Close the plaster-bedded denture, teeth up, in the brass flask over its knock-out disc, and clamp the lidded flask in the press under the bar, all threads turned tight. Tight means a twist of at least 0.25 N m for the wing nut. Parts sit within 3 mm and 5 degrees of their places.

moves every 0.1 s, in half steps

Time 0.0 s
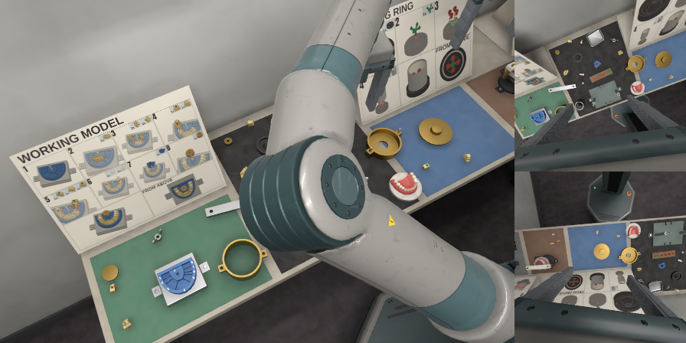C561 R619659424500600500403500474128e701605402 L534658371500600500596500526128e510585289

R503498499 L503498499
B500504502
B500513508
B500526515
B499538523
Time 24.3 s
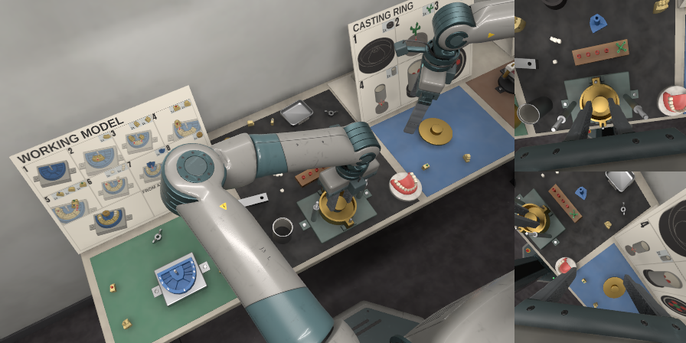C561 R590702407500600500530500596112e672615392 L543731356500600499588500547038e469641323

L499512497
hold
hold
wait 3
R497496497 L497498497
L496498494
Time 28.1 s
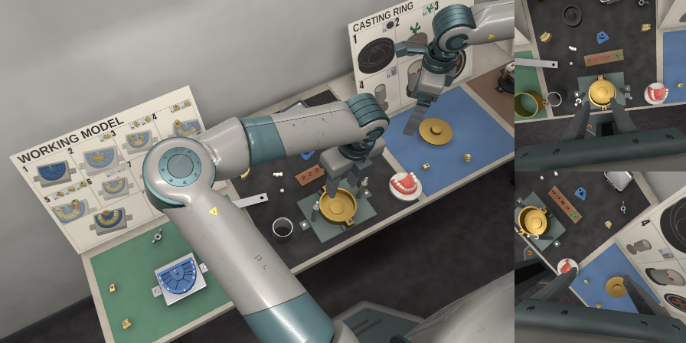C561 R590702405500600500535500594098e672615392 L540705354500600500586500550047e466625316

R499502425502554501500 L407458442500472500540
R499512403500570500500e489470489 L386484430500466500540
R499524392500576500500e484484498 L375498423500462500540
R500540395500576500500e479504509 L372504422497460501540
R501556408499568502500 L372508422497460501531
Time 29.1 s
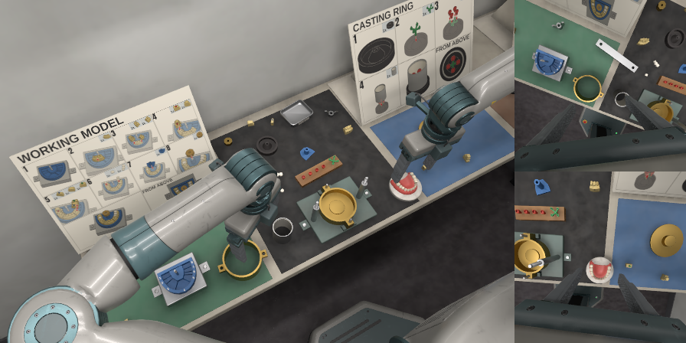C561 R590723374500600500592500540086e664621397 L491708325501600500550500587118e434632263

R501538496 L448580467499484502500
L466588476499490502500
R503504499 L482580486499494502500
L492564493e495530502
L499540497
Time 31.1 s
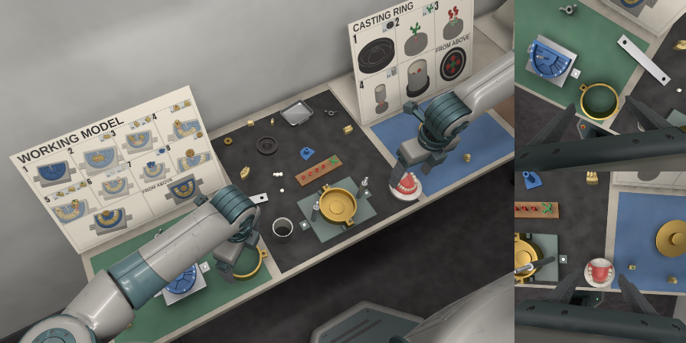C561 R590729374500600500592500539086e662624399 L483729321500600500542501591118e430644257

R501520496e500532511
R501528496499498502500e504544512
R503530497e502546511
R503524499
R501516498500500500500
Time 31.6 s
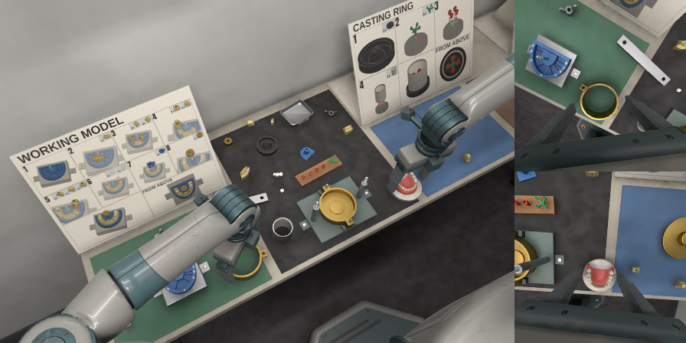C561 R590735373499600500592501540086e663631401 L483729321500600500542501591118e430644257

R501508498
hold
hold
R501498498500500500460
R501498498500500500460
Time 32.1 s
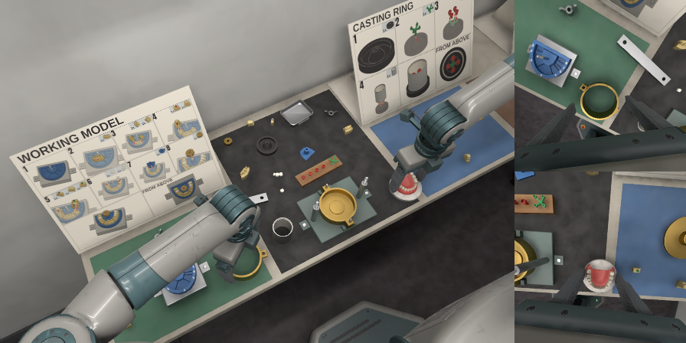C561 R590735373500600500592500540065e662632401 L483729321500600500542501591118e430644257

R501498498500500500460
R501498498500500500490
R501498498500500500490
R501498498500500500490
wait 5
R503484499
R503466499
R503436499
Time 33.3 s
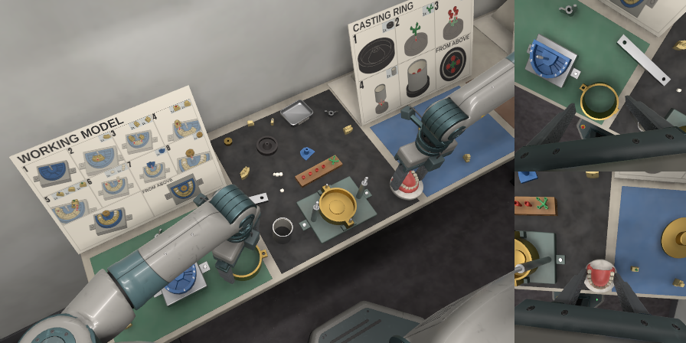C561 R590732373500600500592500540065e663631401 L483729321500600500542501591118e430644257

R501410498e521446478
R495388496e517434472
R484376492500498500500e507428471
R461378485e477426476
R437388475500496500500e445428481
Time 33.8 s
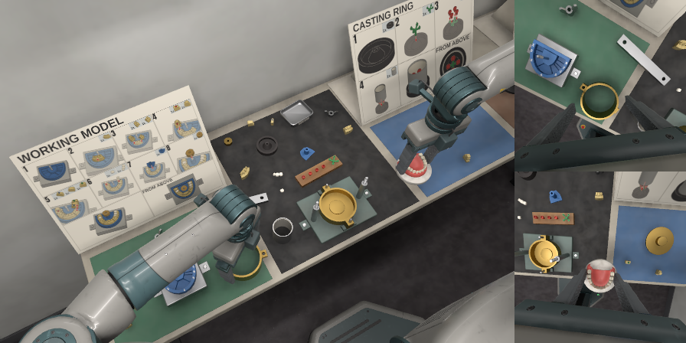C561 R586707372499600500591501541065e666617395 L483728321499600500542501591118e430644257

R404412465500496500500e400434487
R380436455500494500500e369446490
R363460449500494500500e347460492
R360480447500494500500e344476488
R371500452499494502500e355492486
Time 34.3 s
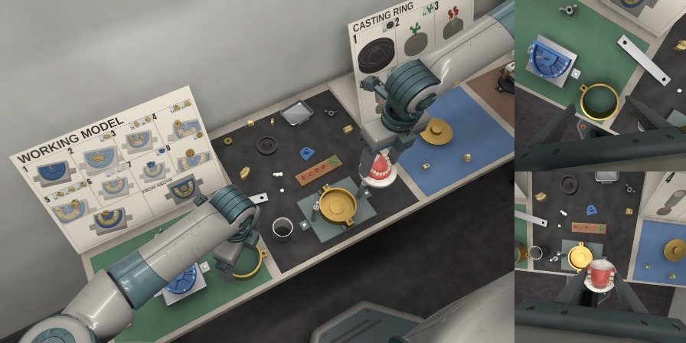C561 R558696362501600500589499545065e637604392 L483729321500600500542501591118e430644257

R389518459499494502500e374506487
R418540468
R444558478
R472576489
R489584496
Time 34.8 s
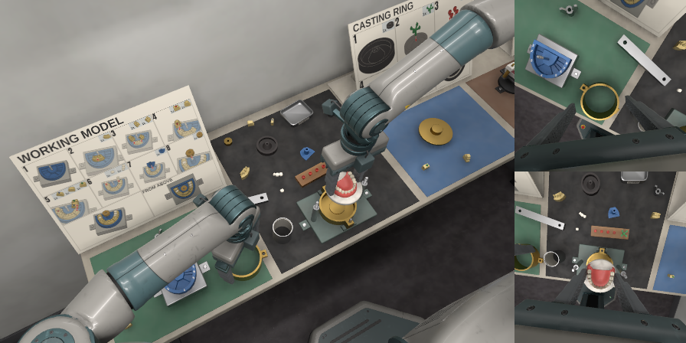C561 R543708357501600500589499546065e615608391 L483729321500600500542501591118e430644257

R501586498499498502500
R503582499
R503568499
R503550499
R503528499
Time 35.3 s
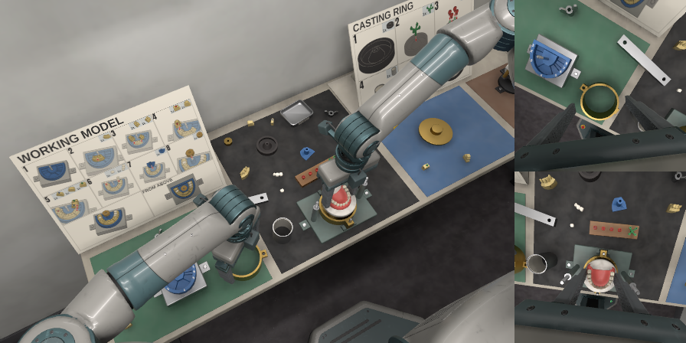C561 R542724357500600499588500547065e609619394 L483729321500600500542500591118e430644257

hold
hold
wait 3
R503498499 L503500499
R503500499 L503504499
R503504499 L503510499
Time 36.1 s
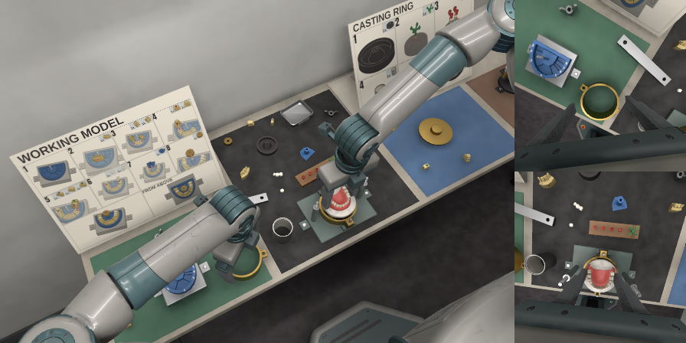C561 R542725357500600499588500547065e609620394 L483729321500600500542500591118e430645257

R503504499 L503512499
R503504499 L503512499
R502502501 L501512498
R503502499e494498498 L501512498
R503502499e494498498 L501512498
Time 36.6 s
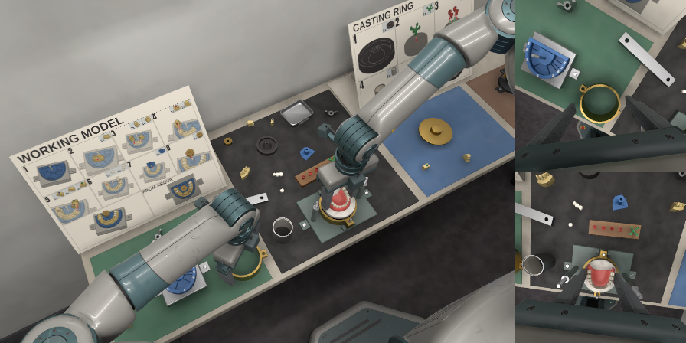C561 R542726357500600499588500547065e609620394 L482732320500600500542501591118e430646257

R503502499e494500498 L503510497
R503502499e497506501 L503512497501500498500
R503504499 L503512499
R503506499 L503512499
R503506499 L503510499
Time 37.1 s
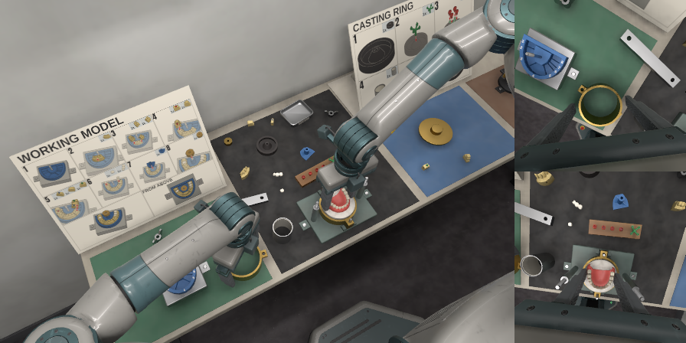C561 R542727357500600499588500547065e608620394 L482735320501600500542500591118e430648257

R504508500 L503508499
R504508500 L503504499500500500460
R503510499 L503500499500500500460
R503510499 L503498499499500502460
R502508501 L503498499499500502490
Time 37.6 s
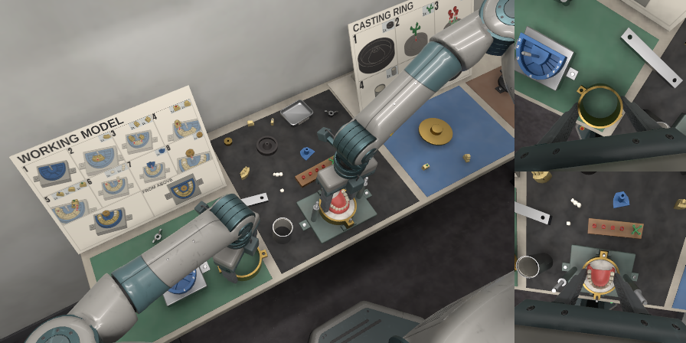C561 R542730357500600499588500547065e607622395 L482737320501600500542500591095e430649257

L503498499500500500490
R503500499 L503498499500500500490
hold
hold
hold
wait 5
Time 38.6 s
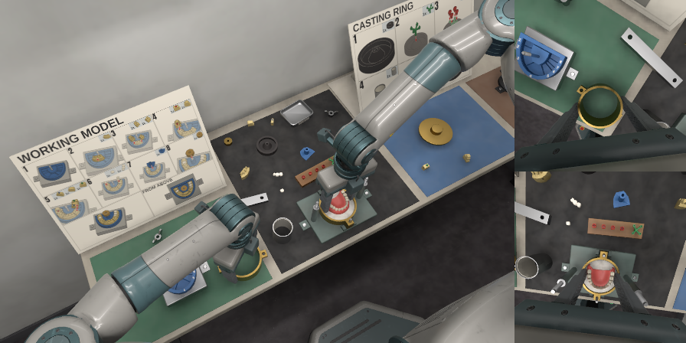C561 R542730357500600499588500547065e607622395 L482737320501600500542500591095e430649257

R503502499502500501510
R503502499502500501508
R503500499
hold
R503494499
R503482499
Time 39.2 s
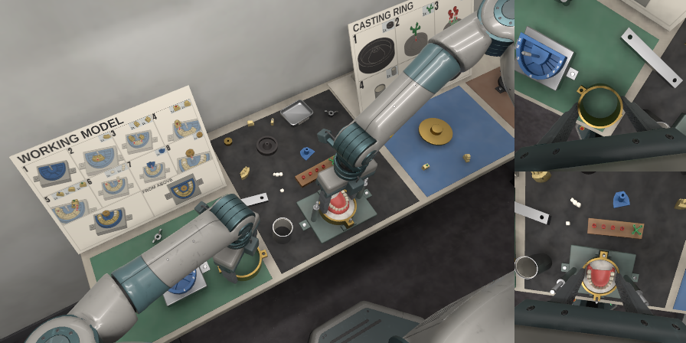C561 R542730357500600500588500547073e607622395 L482737320501600500542500591095e430649257

R503464499 L504494500
R503436499 L504480500
R504412501 L503460499
R506392500 L503428499
R515388506 L506400500502502501500e506450490
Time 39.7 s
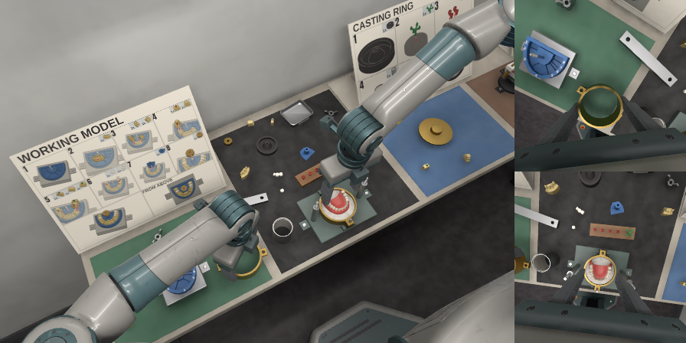C561 R543716357499600500588500547073e612614393 L483731320501600500542500591095e430646256

R531400521e559452491 L513380505502506501500e510438497
R552422537e579468501 L525374514500514500500e514432514
R579450561e604488513 L546382526499530502500e521434545
R601476576498500499481e625510521 L569396542499546502500e529436576
R615492590e638524521 L598418557499564502500e540440608
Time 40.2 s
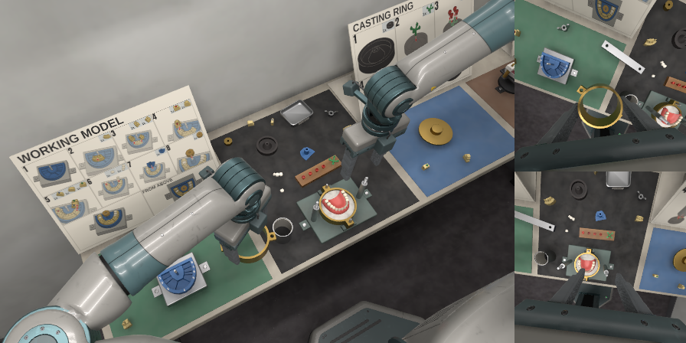C561 R555700367499600500588501547069e632607393 L489706324500600500556500583095e433632261

R621500592e640532516 L618438567500576500500e552450630
R621504592e639536507 L628460574500584500500e562464644
R621504590 L634476576500588500500e569476647
R620502590 L635486576501588498500e582486648
R619502591 L634492576501588498500
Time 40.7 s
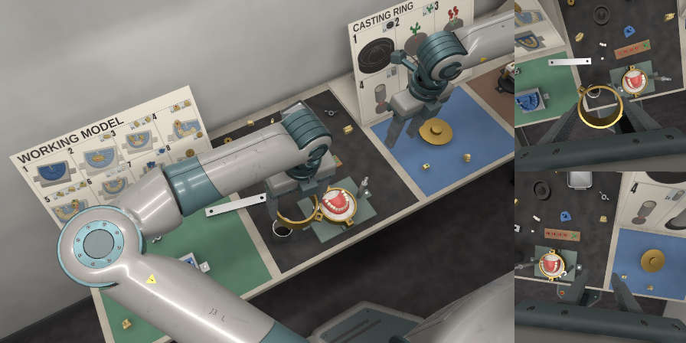C561 R581701387499600499588501547054e665615394 L517698340499600499595501533095e448623292

R619506591 L627496571501584498500
R618510589 L615504564501576498500
R611520584e593548476 L593522553501562498500
R601530576e575544478 L566542539501546498500
R585542568 L538562523503528499500
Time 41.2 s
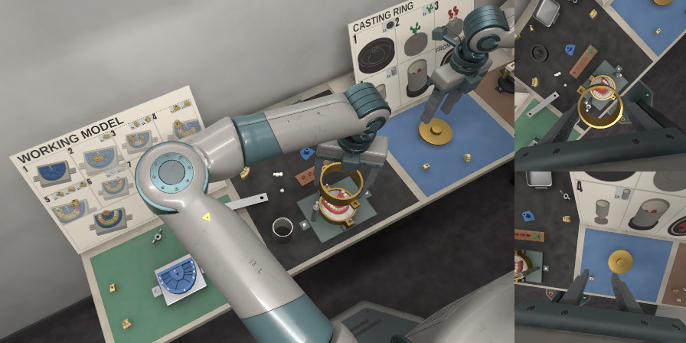C561 R607705407499600499588502547054e690626389 L541701354500600499598500478095e466627316

R571554555 L519576512503516499500
R556572543 L506582502
R543582532 L501578498500502500500e502546516
R527590519 L499564497
R513586510 L499544497
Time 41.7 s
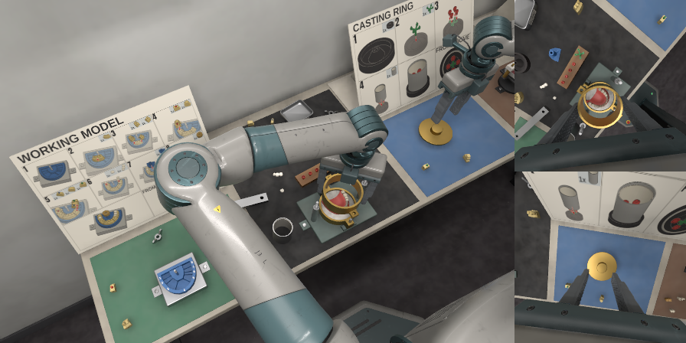C561 R620721417499600499588501547054e698637387 L544719356500600499596500471095e468638322

R506568502e496540511 L499522497
R501544498e496534509
R499520497e498520506
R500506496
hold
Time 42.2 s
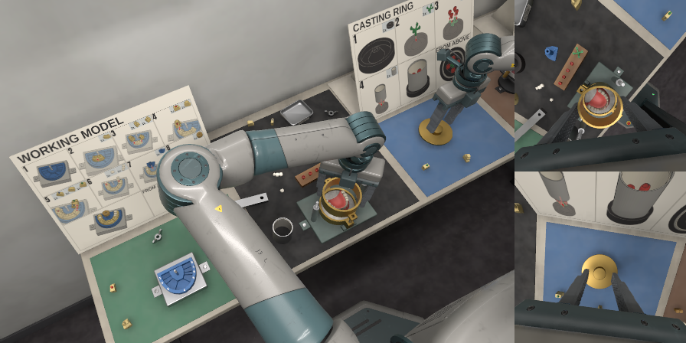C561 R620731418500600500588501547054e698643389 L544722356500600499596500471095e468640322

hold
R499498497
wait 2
R498496495 L498496495
L496496494
hold
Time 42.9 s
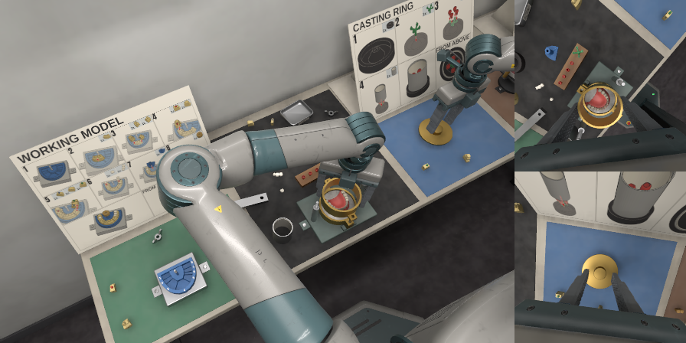C561 R620731417500600500588501547054e698643389 L543722356500600499596500471095e467640322

hold
R499498497
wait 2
R499500497
R499506497 L499498497
R499510497 L499502497
